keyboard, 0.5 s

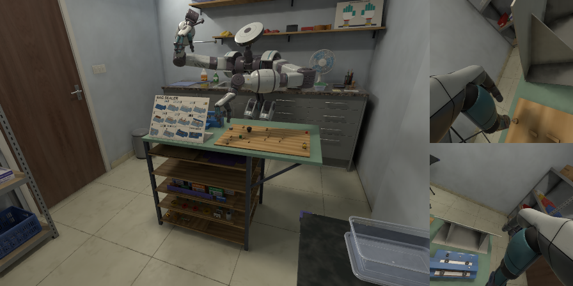R -212 26 1713, 1 100 0, -61 1 -79, 119, tips 21 -14 152, 30 130 154, 6 130 155. L 42 429 1285, 10 97 -24, 87 3 49, 20, tips 21 -30 153, 23 -87 155, 9 -54 93. Base. Camera 1395, -2 41 91, 100 4 0

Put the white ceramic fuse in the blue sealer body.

L> d9 f43 s43 k3 e1 l1 x6 thumb 0 -1 0 index 0 3 0 middle -1 0 0
